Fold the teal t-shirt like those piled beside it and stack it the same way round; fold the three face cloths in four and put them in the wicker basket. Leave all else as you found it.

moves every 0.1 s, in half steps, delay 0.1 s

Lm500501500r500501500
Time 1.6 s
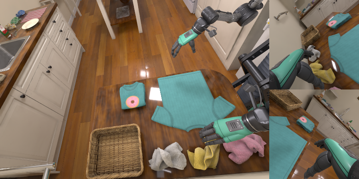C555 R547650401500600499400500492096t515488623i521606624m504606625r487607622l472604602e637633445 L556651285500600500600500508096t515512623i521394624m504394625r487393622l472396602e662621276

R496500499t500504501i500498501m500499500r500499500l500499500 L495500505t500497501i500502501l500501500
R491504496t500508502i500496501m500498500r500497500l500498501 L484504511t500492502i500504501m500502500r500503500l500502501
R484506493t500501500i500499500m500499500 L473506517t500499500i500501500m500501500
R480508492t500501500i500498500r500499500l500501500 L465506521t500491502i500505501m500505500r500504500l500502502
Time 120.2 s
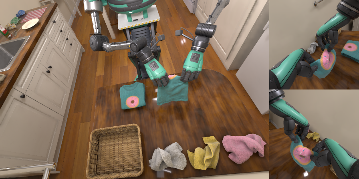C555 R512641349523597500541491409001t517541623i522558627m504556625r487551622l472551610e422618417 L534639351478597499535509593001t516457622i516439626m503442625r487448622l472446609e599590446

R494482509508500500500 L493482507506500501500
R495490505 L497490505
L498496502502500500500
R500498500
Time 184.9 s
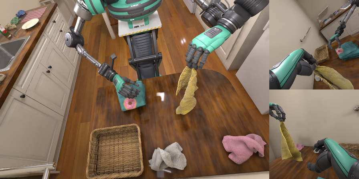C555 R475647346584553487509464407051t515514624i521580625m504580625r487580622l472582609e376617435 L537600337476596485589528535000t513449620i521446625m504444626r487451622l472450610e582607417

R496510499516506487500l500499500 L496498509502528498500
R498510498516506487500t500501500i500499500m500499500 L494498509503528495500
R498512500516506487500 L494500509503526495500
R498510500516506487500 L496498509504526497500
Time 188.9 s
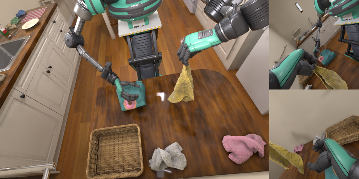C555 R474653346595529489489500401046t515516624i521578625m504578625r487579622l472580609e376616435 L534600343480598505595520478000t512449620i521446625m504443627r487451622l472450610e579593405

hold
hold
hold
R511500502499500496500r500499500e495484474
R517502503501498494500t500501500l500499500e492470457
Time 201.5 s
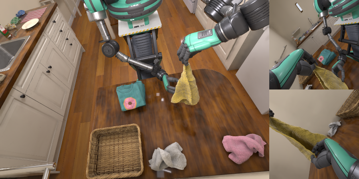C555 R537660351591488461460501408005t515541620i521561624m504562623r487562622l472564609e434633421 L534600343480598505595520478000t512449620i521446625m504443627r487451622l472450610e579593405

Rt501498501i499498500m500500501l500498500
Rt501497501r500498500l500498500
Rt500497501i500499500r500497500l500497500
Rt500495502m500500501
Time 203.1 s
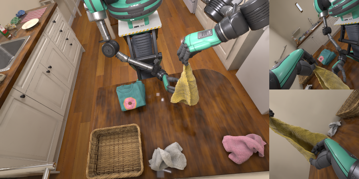C555 R537660351591488461460501408016t515533624i521563625m504565625r487561622l472563609e434633421 L534600343480598505595520478000t512449620i521446625m504443627r487451622l472450610e579593405

Rt500499500i500499500r500501500l501501500
R500498498t500503500i500498500m500499500r500498500l500498500
Rt500508498i500496499m500498499r500498500l500498500
R500500500t501512496i500494498m500497499
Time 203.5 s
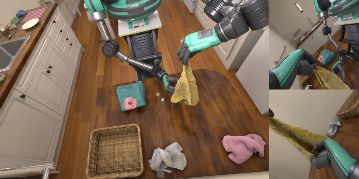C555 R537660351591488461460501408012t515535624i521561625m504563625r487560622l472562609e434633421 L534600343480598505595520478000t512449620i521446625m504443627r487451622l472450610e579593405

Rt501514495i500492498m500496499r500498500l500498500
R500500500t502516493i500491497m500495498r500498500l500498500
Rt503520490i499488495m500494498
R500498498t504525487i499484493m501493497r500498500l500498500
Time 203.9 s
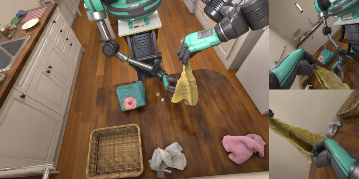C555 R537660351591488461460501408000t516543621i521558624m504558623r487557622l472559609e435633421 L534600343480598505595520478000t512449620i521446625m504443627r487451622l472450610e579593405

Ri499483493
Rt504525487m501495498
Ri498482492m500494498r500498500l500499500
Rt503524486i497481492m500494498l500498500
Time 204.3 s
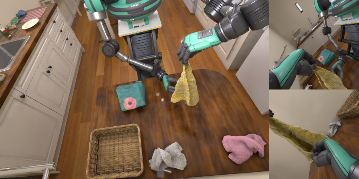C555 R537660350591488461460501408000t516547620i523558625m505556623r487556622l472557609e435633420 L534600343480598505595520478000t512449620i521446625m504443627r487451622l472450610e579593405

R500500500t503524486i497480492m500493498r500498500
hold
Rr500499500
Rt504525486i498479491m500493497r500499500l500499500
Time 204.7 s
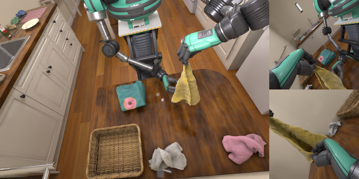C555 R537660350591488461460501408000t515546621i522558625m504555623r487553622l472555609e435633420 L534600343480598505595520478000t512449620i521446625m504443627r487451622l472450610e579593405

Rt504526486r500499500
hold
Rt504526485r500499500l500499500
Rt504526485i498478491r500498500l501498500
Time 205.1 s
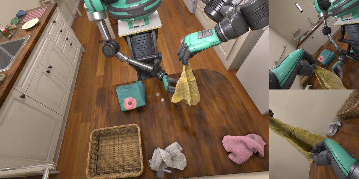C555 R537660350591488461460501408000t515547621i522558625m503554623r487553622l472555609e435633420 L534600343480598505595520478000t512449620i521446625m504443627r487451622l472450610e579593405

hold
hold
Ri498478490m501493497
Rt505527484
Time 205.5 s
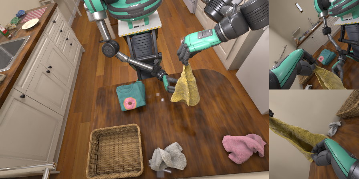C555 R537660350591488461460501408000t515547621i521558626m503553623r487551622l473553609e435633420 L534600343480598505595520478000t512449620i521446625m504443627r487451622l472450610e579593405

hold
Rt504526485i494480491
hold
hold
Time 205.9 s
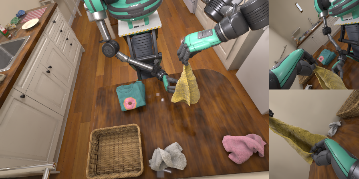C555 R537660350591488461460501408000t516549621i526556625m504553623r487551622l473553609e435633420 L534600343480598505595520478000t512449620i521446625m504443627r487451622l472450610e579593405

hold
Ri494479491l500499500
Rr500499500
hold
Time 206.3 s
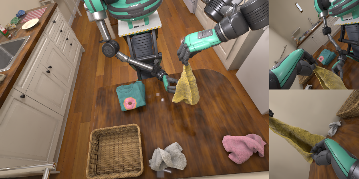C555 R537660350591488461460501408000t515549621i523557626m504554624r487551622l473552609e435633420 L534600343480598505595520478000t512449620i521446625m504443627r487451622l472450610e579593405

Ri498478490
Rm501492496
hold
hold
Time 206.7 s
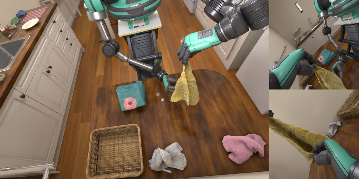C555 R537660350591488461460501408000t514550620i520557626m503554624r487550622l473552609e435633420 L534600343480598505595520478000t512449620i521446625m504443627r487451622l472450610e579593405

hold
hold
hold
hold
